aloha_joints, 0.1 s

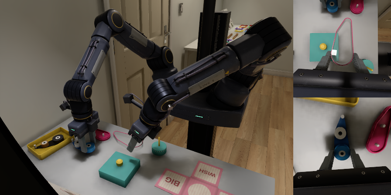R joints 3 50 2 75 -26 57 -84, 578 -234 40, 0 0 -100, -99 -12 0, 42. L joints -2 55 28 79 -23 50 -58, 534 -46 93, -1 -44 -90, -100 3 0, 56. Torso joints 484. Base. Camera 983 273 544, -76 -46 -46, -51 86 -3
[-0.036, 0.960, 0.491, 1.384, -0.393, 0.873, -1.019, 0.51, 0.056, 0.874, 0.031, 1.305, -0.455, 0.997, -1.472, 0.39, 0.484, 0.000, 0.000, 0.000]

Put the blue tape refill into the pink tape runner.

[-0.036, 0.960, 0.491, 1.384, -0.393, 0.872, -1.018, 0.41, 0.048, 0.823, 0.032, 1.331, -0.446, 1.024, -1.456, 0.30, 0.484, 0.000, 0.000, 0.000]
